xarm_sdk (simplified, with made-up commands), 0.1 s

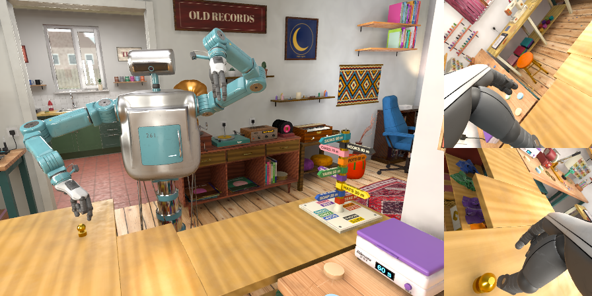R 450 -286 91, 0 1 -100, 63 77 1, 34, tips 15 13 125, 15 80 126, 6 44 75. L 466 227 496, 0 0 -100, -100 0 0, 96, tips 15 12 123, 21 -106 124, 4 -106 125. Base. Camera 1388 65 559, -95 18 -26, 19 98 -3
right.set_servo_cartesian([449.9, -285.9, 90.9, 179.5, 0.0, 140.8])
right.set_gripper_position(298)
right.move_thumb(15.3, 13.2, 124.6)
right.move_index(15.3, 80.0, 125.5)
right.move_middle(6.3, 43.6, 74.7)
left.set_servo_cartesian([466.4, 226.8, 495.9, 180.0, 0.2, -89.9])
left.set_gripper_position(850)
left.move_thumb(15.2, 12.0, 123.1)
left.move_index(21.2, -105.7, 124.2)
left.move_middle(4.1, -106.2, 125.3)
base.move(0.0, 0.0, 0.0)

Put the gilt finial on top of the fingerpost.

right.set_servo_cartesian([451.1, -284.5, 90.7, 179.8, -0.1, 140.8])
right.move_thumb(15.3, 13.9, 124.6)
right.move_index(15.4, 79.8, 125.6)
right.move_middle(6.3, 44.4, 74.2)
left.set_servo_cartesian([468.2, 229.0, 494.8, 179.9, 0.0, -90.0])
base.move(-12.7, -11.7, -2.0)
